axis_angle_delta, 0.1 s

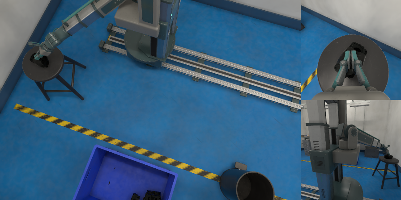R 610 551 527, 65 45 -61, 57 -82 0, 3. Base. Camera -330 910 1807, 9 -24 -97, -94 -33 -1

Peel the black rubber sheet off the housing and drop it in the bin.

position: 0.0 0.1 -0.2; rotation: -0.14 0.99 0.05 0.6; gripper: 0.6
base: 0.0 0.0 0.0
